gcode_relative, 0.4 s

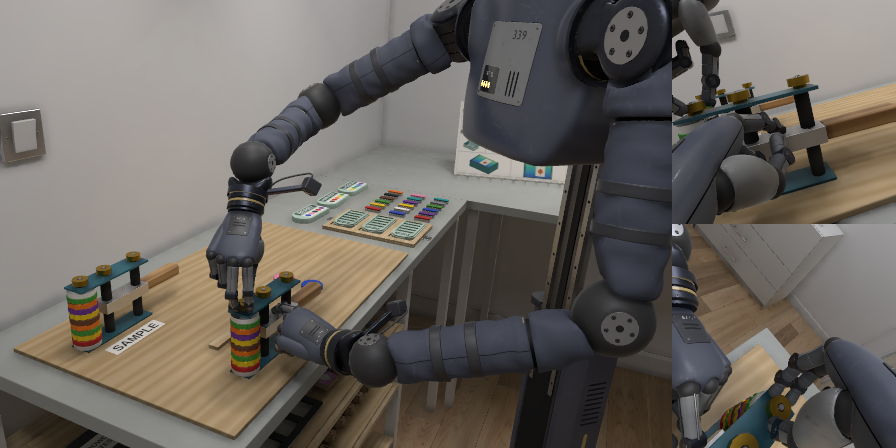R 505 -41 991, 0 0 -100, 41 91 0, 15, tips 13 33 124, 25 62 124, 5 63 125, -10 40 60, -21 40 54. L 416 -59 893, 3 -69 -73, -64 54 -54, 0, tips 33 -78 94, 29 -110 121, 6 -40 64, -10 -37 59, -22 -38 54. Camera 623 767 1423, -29 -89 -35, -96 29 4

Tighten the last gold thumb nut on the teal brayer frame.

T1 G91 G1 X0.2 Y0.5 Z0.7 A-0.1 B0.0 C-15.6 S0.0
T1 M100 (thumb) 1.6 0.0 0.5
T1 M100 (ring) 0.1 0.9 -1.2
T1 M100 (little) -0.4 1.0 -1.2
